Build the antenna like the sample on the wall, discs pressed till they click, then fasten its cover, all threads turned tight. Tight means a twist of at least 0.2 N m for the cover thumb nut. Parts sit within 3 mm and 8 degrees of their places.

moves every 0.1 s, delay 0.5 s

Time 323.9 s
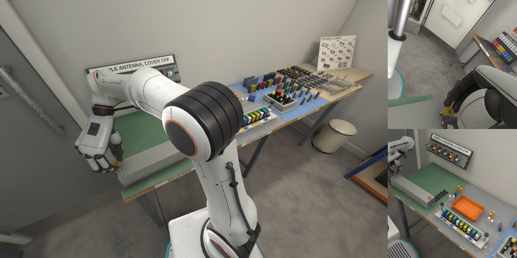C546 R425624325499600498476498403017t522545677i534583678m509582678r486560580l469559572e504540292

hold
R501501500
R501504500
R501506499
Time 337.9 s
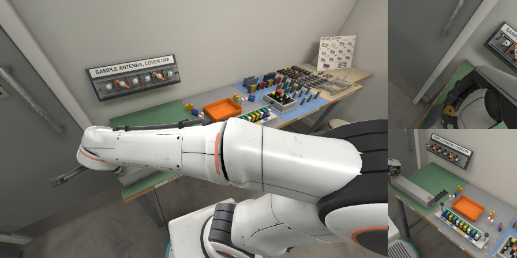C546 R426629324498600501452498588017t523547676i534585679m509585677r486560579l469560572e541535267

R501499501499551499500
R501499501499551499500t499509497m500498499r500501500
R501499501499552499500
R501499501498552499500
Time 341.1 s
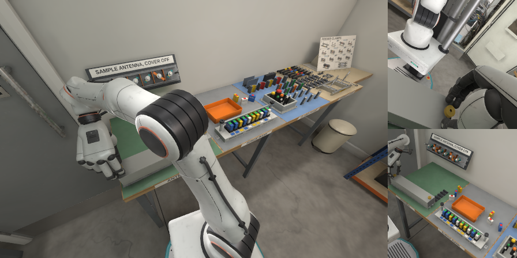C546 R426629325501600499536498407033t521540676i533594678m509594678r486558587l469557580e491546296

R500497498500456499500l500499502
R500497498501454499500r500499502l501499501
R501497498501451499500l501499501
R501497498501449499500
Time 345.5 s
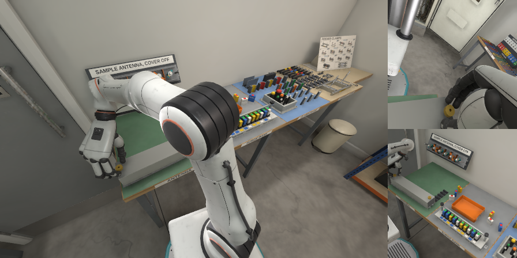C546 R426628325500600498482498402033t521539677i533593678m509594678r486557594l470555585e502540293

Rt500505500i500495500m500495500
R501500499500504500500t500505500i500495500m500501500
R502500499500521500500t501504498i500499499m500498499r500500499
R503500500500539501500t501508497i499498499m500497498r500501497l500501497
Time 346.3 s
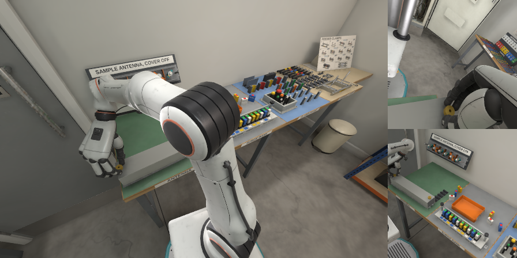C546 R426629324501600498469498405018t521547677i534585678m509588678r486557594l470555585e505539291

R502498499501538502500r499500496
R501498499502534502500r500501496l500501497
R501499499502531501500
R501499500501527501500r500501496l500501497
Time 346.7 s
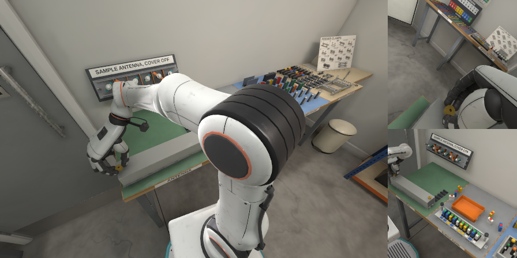C546 R426629324500600498414499449017t521548676i534586678m509587677r486557589l470556580e521534277

R501499500501524501500
R501499500502522500500r499501497l500501498
R501499500502520500500
R501498500501519501500r499502498l500501499
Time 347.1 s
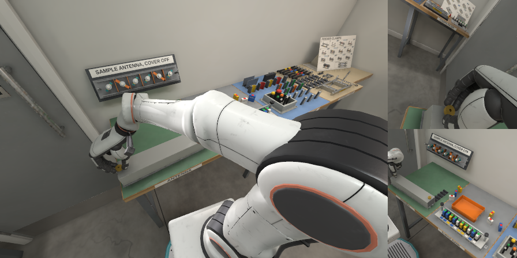C546 R426629324499600499400499501017t521548676i534586678m509587677r486557584l470558576e534534265

R501499500500519500500
R501499501500519500500
R500499501501519500500t502510497r500502499
R500499500501520500500
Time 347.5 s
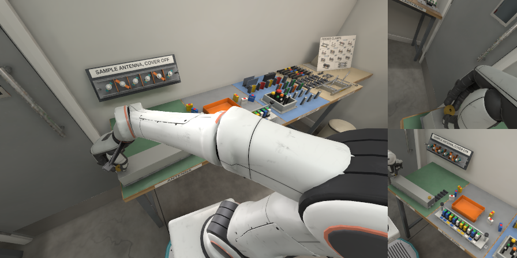C546 R426629324499600500406499535017t521549676i534586678m509587677r486558581l469559573e542535261

R500499500500521500500
R500499501500523500500
R501499501500527499500
R500498501500531499500
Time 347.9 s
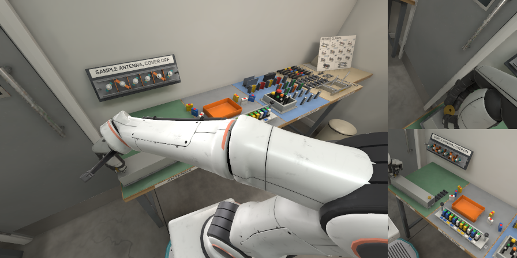C546 R426629324498600500420498560017t521549676i534586678m509587677r486560580l469559573e545536262

R500499501501536499500
R500499501501542499500
R500499501500548499500
R500499502499550499500
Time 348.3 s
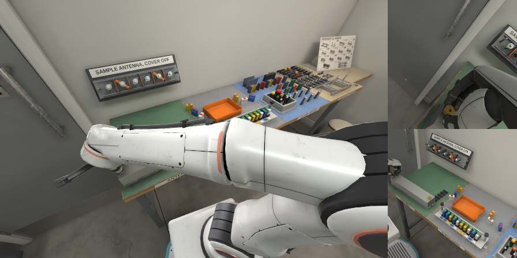C546 R426629324498600501446499584017t522548676i534586678m509587677r486561579l469559572e543535266

R500499502499551499500
R501499502499552499500
R501499502499553499500
R501499502499552499500
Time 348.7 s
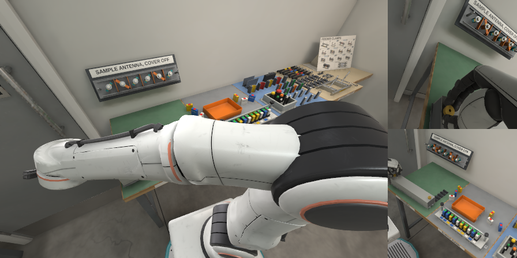C546 R426629324498600502497498600017t522548676i534585678m509586677r486561579l469559572e533534270

R501500502498551499500
R502500502498552499500
R502500501498552500500
R502500501498552501500m500498500
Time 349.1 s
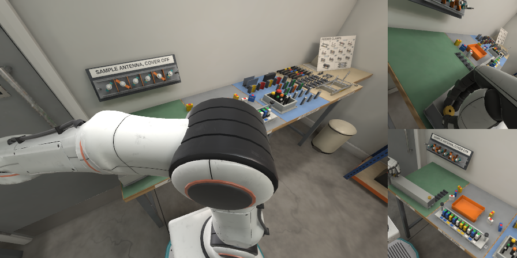C546 R426629324499600503569498573017t521547677i534585678m509586677r486561579l469559572e508536275

R502500501498551501500
R502500501498549501500
R503499501498547501500
R503499501498545501500
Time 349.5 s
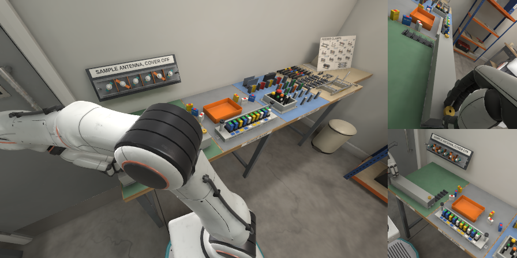C546 R426629324502600502600498503017t520547677i534584678m509585677r486561579l469559572e489543283

R503499501498539502500t504512497
R502499500499523502500
R502499500499508502500
hold
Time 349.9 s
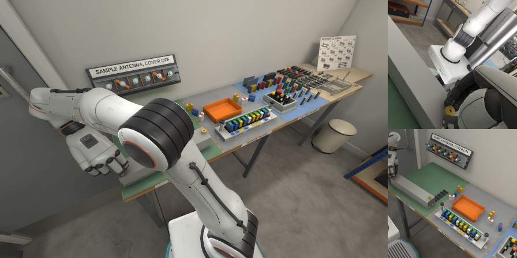C546 R426629324503600501568499427017t520547676i534584678m509586678r486561579l469559572e486548294

hold
Rt503508498i499497499
Rt501502500i500499500m500499500
Rt500499500i500501500m500501500
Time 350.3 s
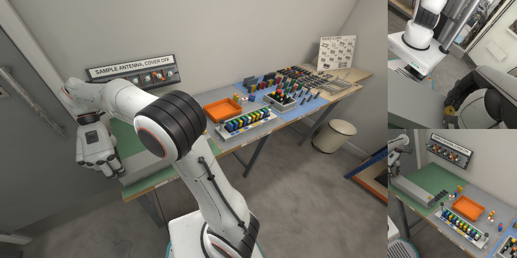C546 R426629325503600499536498407017t520548676i534585678m509586678r486561579l469559572e491546296

Rt500499500i500501500m500502500
Rt500499500i500502500m500503500
Rt500498500i500503500m500503500
Rt501494500i500507500m500506500r500499502l500499502
Rr500498506l501497504
Rt502496500m500502500r500498505l500498504
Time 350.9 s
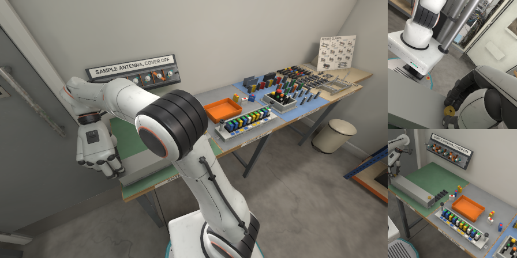C546 R426629325502600499536498407019t519546677i534585678m509587678r486561579l469559572e491546296

Rr500498509l501498507
hold
Rr500499506l501500504
R501498499500496500500r500500503l501500502
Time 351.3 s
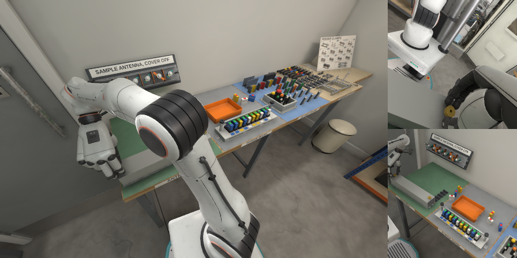C546 R426629325501600498536498407029t520542677i534591678m509593678r486560581l469559574e491546296

R501497499500480500500r500500503l500500503
R500497499500464500500l500500502
R499497499501457500500l501500502
R499497499501456499500
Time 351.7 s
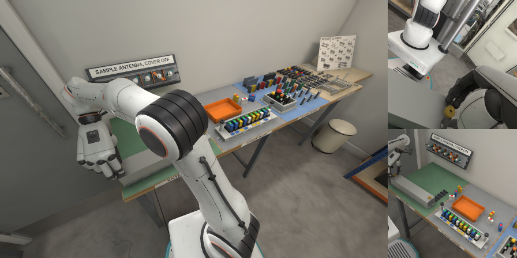C546 R426629325501600498536498407032t521540677i534593678m509593678r486557590l469556581e491546296

R500496498501453499500
R500497498501450499500
R501497498501449499500
R501498498501448499500
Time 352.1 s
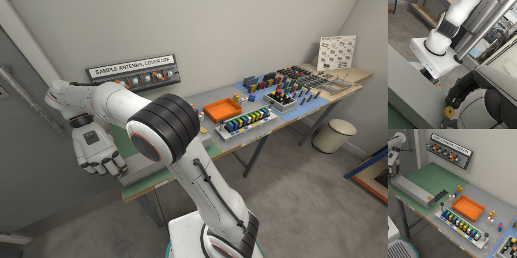C546 R426628325500600499574499432032t521540677i534593678m509593678r486557594l469556584e486547294

R502498499501448499500
R502498498501449499500
R501498498501448500500
R501499499501447500500
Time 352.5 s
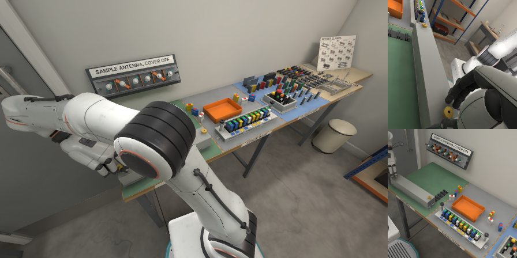C546 R425627324501600500600499500032t521540677i534593678m509593678r486557594l470556585e488544285

R502499499501449501500
R502499499501449501500
R502498499501449501500
R502499499500451501500
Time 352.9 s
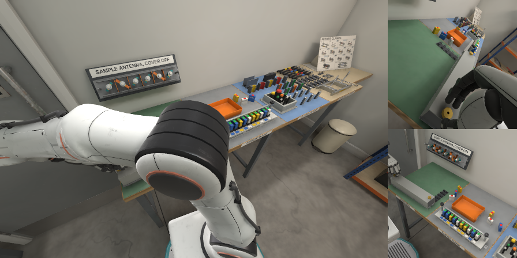C546 R426627324502600500577499564032t521540677i534593678m509593678r486557594l470556585e498539278

R502499499500455502500
R502498500501462502500
R503498500500467502500
R502499500500473502500
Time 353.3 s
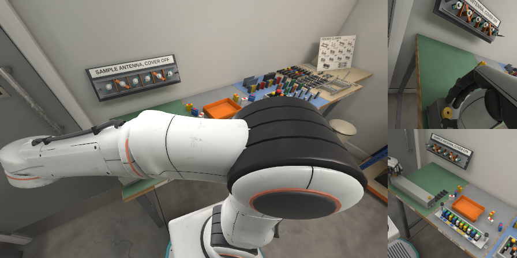C546 R426627324501600501509499600032t521540677i534593678m509593678r486557594l470556585e522534272

R501499501500476502500
R501499500500478501500
R501498501500480501500
R502499501499481501500
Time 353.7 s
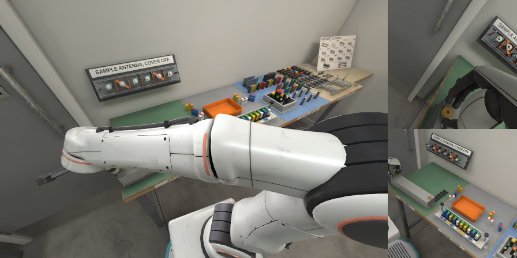C546 R426627324500600501442500581032t521540677i534593678m509593678r486557594l470556585e543535265

R501499501499482501500
R501500501500481501500
R501500501500481501500
R501499501499480501500
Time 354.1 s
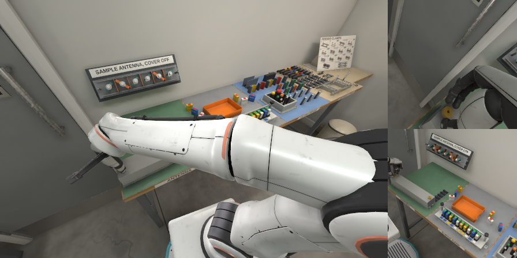C546 R426627324500600501418499557032t521540677i534593678m509593678r486557594l470556585e545536262

R501499501499478501500
R500500501499476501500
R500499501499473500500
R501500501499471500500
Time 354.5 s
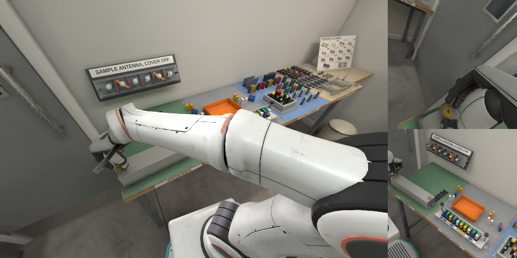C546 R426627324499600501406499534032t521540677i534593678m509593678r486557594l470556585e543536261

R501501501499467500500
R500502501499463499500
R500503502499459499500
R500504501498454499500
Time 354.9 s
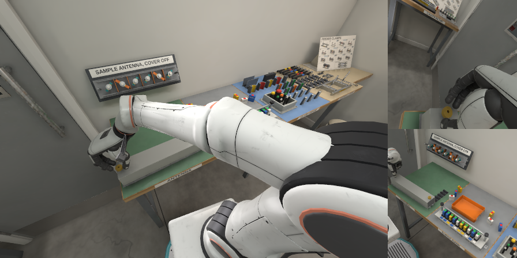C546 R426626324498600501400498493032t521540677i534593678m509593678r486557594l470556585e534534265

R500504501498453498500
R500504501499453498500
R500503500499459498500
R500501500499477498500
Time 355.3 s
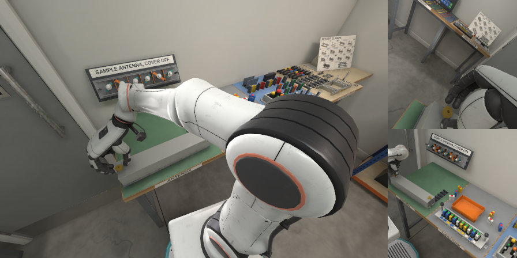C546 R426627324498600500420499441032t521540677i534593678m509593678r486557594l470556585e521534278

R501500500
hold
hold
R501500499500500499500t500504500i500496500m500496500
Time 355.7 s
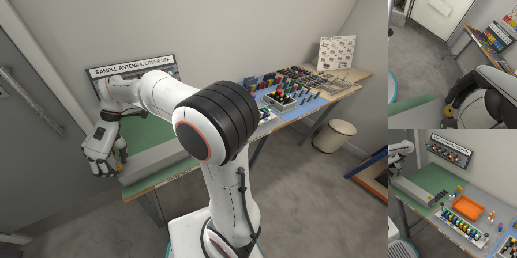C546 R426628325498600499476499403032t521540677i534593678m509593678r486557594l470556585e504539291

R501499499t500505500i500495500m500495500
R501499499500499500500t500505500i500495500m500495500
Rt500505500i500495500m500495500
Rt500504500i500495500m500495500
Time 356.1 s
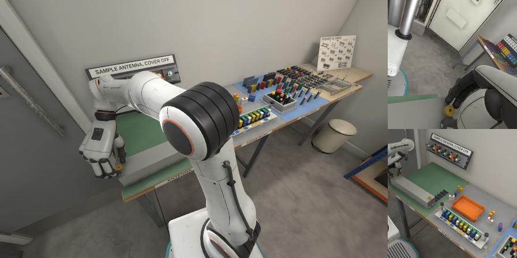C546 R426629325500600498481498402032t521540677i534593678m509593678r486557594l470556585e502540293

R502499500500504500500t500505500i500495500m500500499
R502499500500521500500t500502499i500499499m500498499
R502499500500539500500t501506498i499498499m500496498r500500498l500500498
R503499500500547501500t502510497i499496498m500493498r500500496l500500496
